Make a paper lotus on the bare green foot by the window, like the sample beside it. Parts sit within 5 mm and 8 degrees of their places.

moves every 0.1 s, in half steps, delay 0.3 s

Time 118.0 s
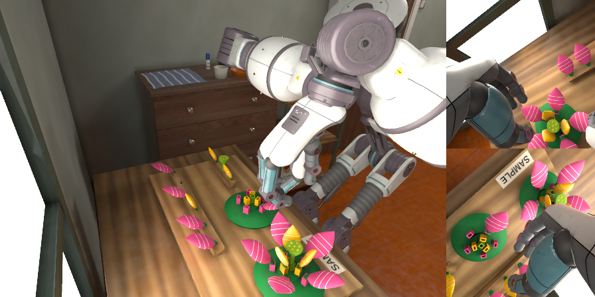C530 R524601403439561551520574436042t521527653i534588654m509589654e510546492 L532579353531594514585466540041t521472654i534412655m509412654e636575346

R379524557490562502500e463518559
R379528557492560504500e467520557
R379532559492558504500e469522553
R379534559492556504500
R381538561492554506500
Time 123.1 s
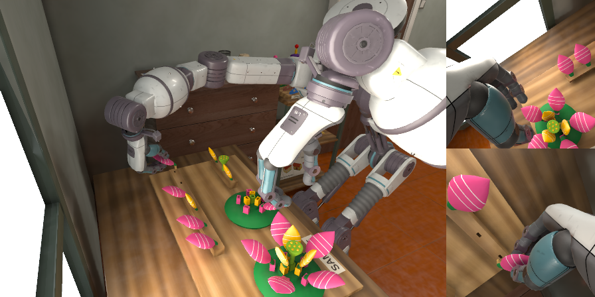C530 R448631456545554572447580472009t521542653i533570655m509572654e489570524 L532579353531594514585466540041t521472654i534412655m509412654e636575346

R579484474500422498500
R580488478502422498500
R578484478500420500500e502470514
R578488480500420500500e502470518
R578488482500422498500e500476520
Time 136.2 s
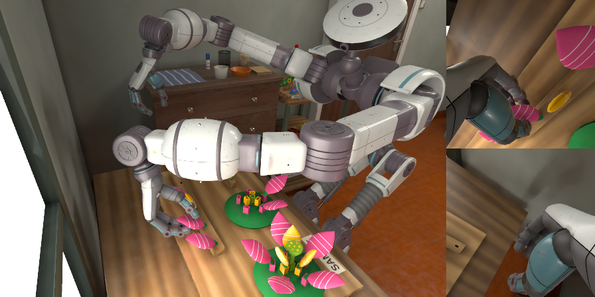C530 R439596492531594515415534460040t521528653i533588654m509588654e495547597 L477640393584554493553419525018t522462653i534425655m509422654e557581391

Lt500499500i500501500m500504500
L500498498t500501500m500504500
L498496498m500505500e500488502
L498490500m500505500e496482504
L498484500t500497500i500502500m500499500
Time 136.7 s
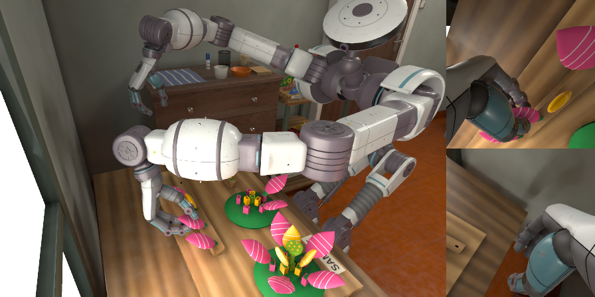C530 R439596492531594515415534460040t521528653i533588654m509588655e495547597 L477640393584554493554420526010t521459653i534430655m509428654e557581391

L500476500
L500474500i500502499e498478502
L500476500m500500499e500472502
L500480502i500501499e500476502
L500488502e498488502
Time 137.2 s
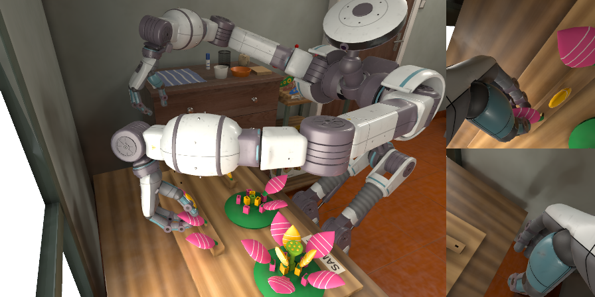C530 R439596492531594515415534460040t521528653i533588654m509588654e495547597 L477636393584554493554420525010t521459654i534430655m509429655e557578391

L500494500e502494500
hold
hold
L510490502500496498500e506482496
L524480505500488498500e520464484
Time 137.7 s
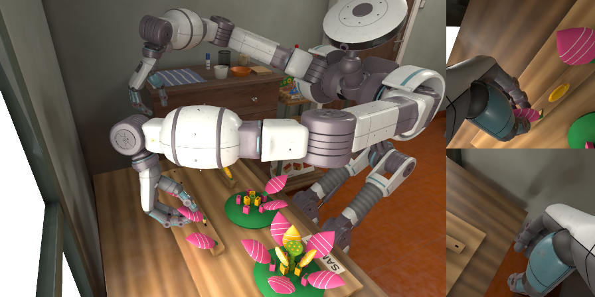C530 R439596492531594515415534460040t521528653i533588654m509588654e495547597 L477632393584554493554420525009t521459654i534430654m509429654e557573392

L554470509498468496500e539446463
L582470512496446494500e561432445
Re500500500 L602474514496432490500e579424436
L610484515498428490500e592446426
L600492516500436490500e590472428
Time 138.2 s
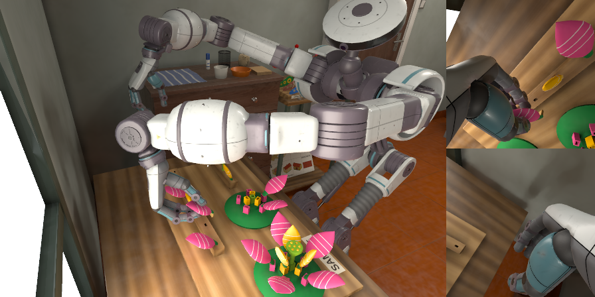C530 R438596492531594515415534460040t521528653i533588654m509588654e495547597 L485628395585552505547419534009t521459654i534430654m509429654e560567388

Re502494500 L584504512500450492500e581492438
L552516509500472494500
L524522505
L504520504
hold
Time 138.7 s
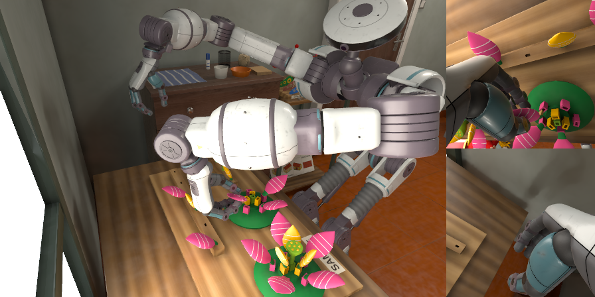C530 R439596491531594515415534460040t521528653i533588654m509588654e495547597 L509626401575547546518418554009t521459654i534430654m509429654e582555371

hold
hold
hold
hold
L502504498
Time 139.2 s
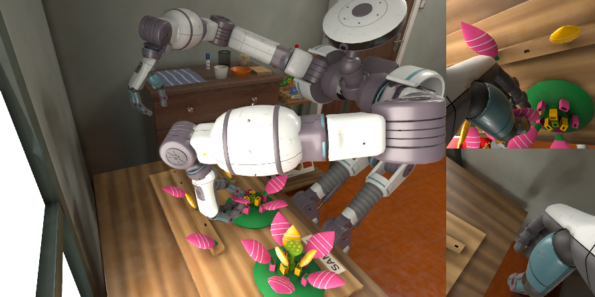C530 R438596492531594515415534460040t521528653i533588654m509588654e495546597 L510629401575546548516417554009t521459654i534430654m509429654e584557369

L504506498498500502500
L506506498
L504504500
L504506500
L502506500
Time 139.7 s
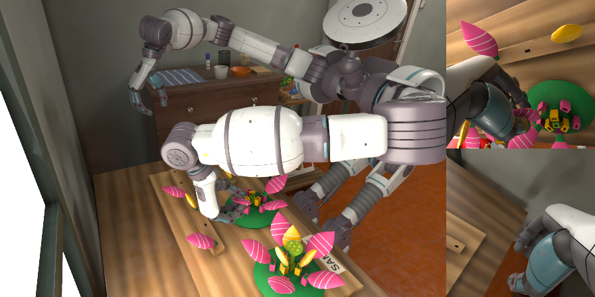C530 R438596492531594515415534460040t521528653i533588654m509588654e495546597 L511630401575547547517418555009t521459654i534430654m509429654e585557368

L502508500
L500510500
L500514502498500502500
L500514502
L500514502
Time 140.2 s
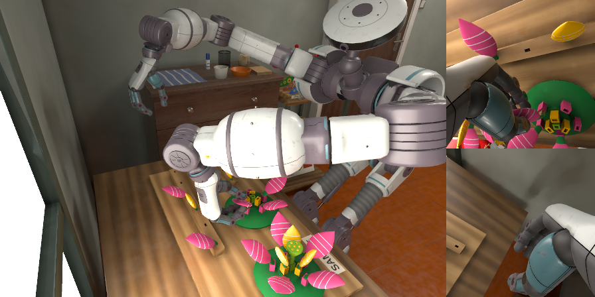C530 R438596492531594515415534460040t521528653i533588654m509588655e495546597 L512631401575547547517418555009t521459654i534430654m509429654e585557368

L500510500
L500506500
hold
hold
hold
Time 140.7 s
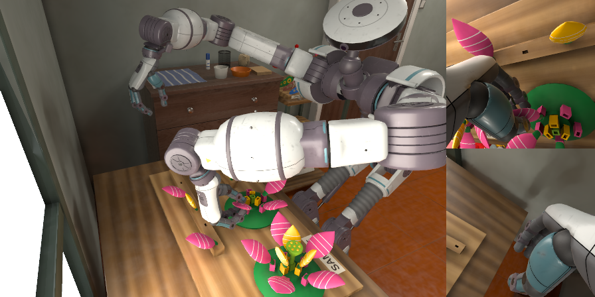C530 R439596492531594515415534460040t521528653i533588654m509588654e495546597 L512634401574548547518419555009t521459654i534430654m509429654e585559367

L500498498t500499500
L498498496t500501500i500500501
L496496494i500499500m500499500
L496496494t500501500
L496492492t500501500i500498499m500498500
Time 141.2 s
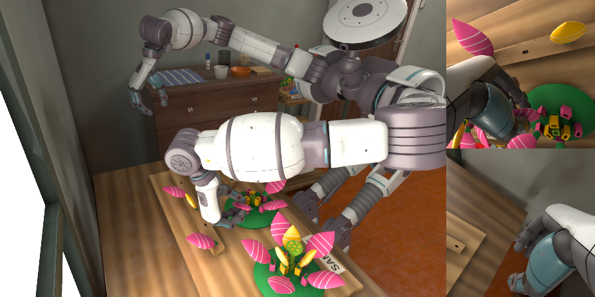C530 R439596492531594515415534460040t521528653i533588654m509588655e495546597 L512634401574548547518419555009t521459654i534430654m509429654e585559367

L494490488t500502500i500498500m500498500
L492486484t500505500i500493500m500495500
L489484478t501507499i500490500m500491500e492486508
L481474466t501509499i500488500m500489500e490488510
L471466459t501510499i500488500m500488500e482488516
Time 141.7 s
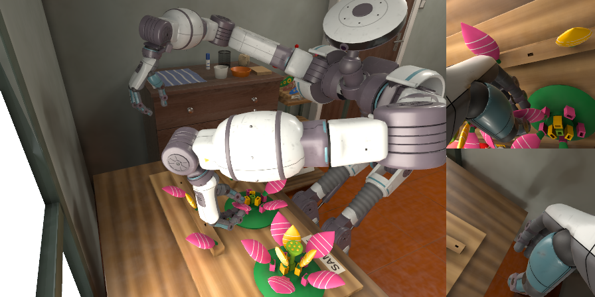C530 R439596492531594515415534460040t521528653i533588654m509588654e495546597 L510632399574548547518419555014t521461654i534428654m509427654e585559368

L443464459496506502500t500506500
L411462470492516506500
L392470504490528508500
L385478539486538512500e408490596
L388488567486546516500i499500500e416488598
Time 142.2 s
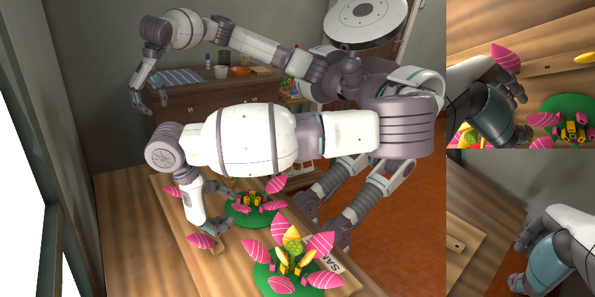C530 R439596491531594515415534460040t521528653i533588654m509588654e495546597 L501625389575550545520419556041t521473653i534412654m509412654e580556372

L394492578486548520500e430486592
L402502586488546520500e440496583
L406506588491546522500e450496575
L414520588492542520500e460504567
L424528582494538518500e461508561
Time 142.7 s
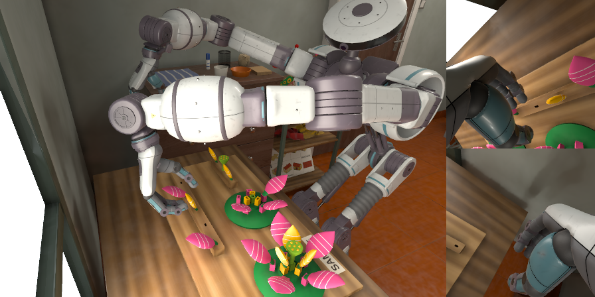C530 R438596492531594515415534460040t521528653i533588654m509588654e495546597 L473621400577562512549430551041t521473653i533411654m509411654e558555395

L442538567496526514500
L463544549498516510500
R500500498 L483544528
L494534510
L500520504
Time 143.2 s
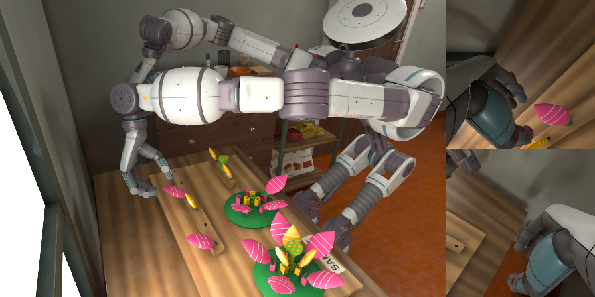C530 R438596492531594515415534460040t521528653i533588654m509588655e495547597 L453627418567573486572440536041t521473653i533411654m509411654e547557412

hold
hold
hold
L514512504506500488500t500499500m500501500
L526524507511500474500t500495500i500504500m500504500
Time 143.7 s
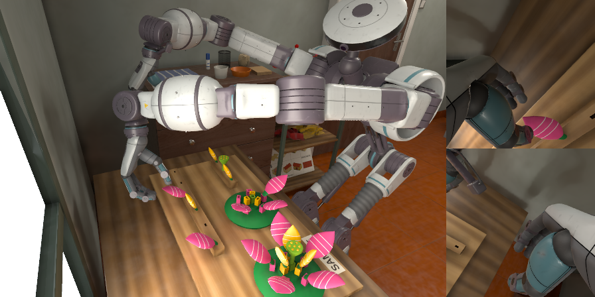C530 R438596491531594515415534460040t521528653i533588654m509588654e495547597 L452633421566574485573441535041t521473653i533411654m509411654e545560413

L534534513515500468500
L534530515515500470500t500496500m500504500
L528524513511500476500t500496500i500504500m500504500
L522516509508502482500m500504500
L512510506504500488500t500497500i500504500m500504500
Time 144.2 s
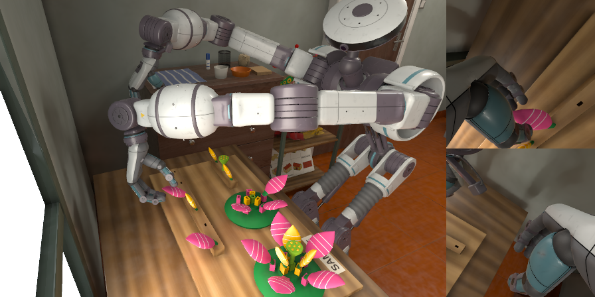C530 R438596491531594515415534460040t521528653i533588654m509588654e495547597 L458637423577563490562428530034t521469653i533415654m509415654e543566416

L506504502t500497500i500504500m500504500e496500510
Lt500496500i500504500m500504500
Lt500496500i500504500m500504500
Lt500496500i500504500m500504500
Lt500496500i500504500m500504500
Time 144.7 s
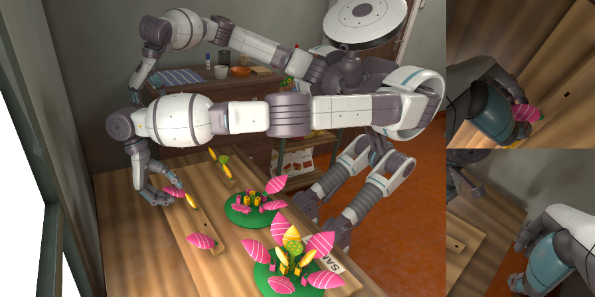C530 R438596491531594515415534460040t521528653i533588654m509588655e495547597 L462640425584553493553419526024t522464653i533420654m509421654e541572420

Lt500496500i500504500m500504500
Lt500496500i500504500m500504500
Lt499496500i500504500m500504500
L498496500t499501500i500504500m500504500
L498490498t500499500i500499500m500499500
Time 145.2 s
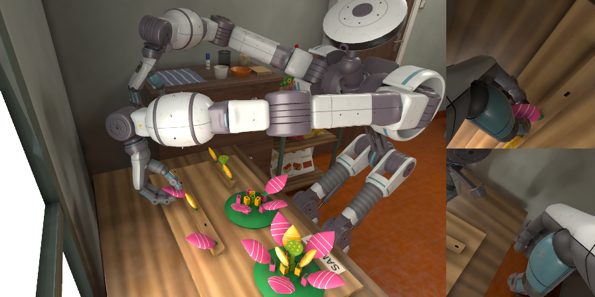C530 R438596491531594515415534460040t521528653i533588654m509588654e495546597 L462640425584554493553419526013t522459653i533426654m509426654e541571420

L498484500i500499500
L500478500
L500474500t500497500i500501500m500501500
L500476500
L500480500t500498499
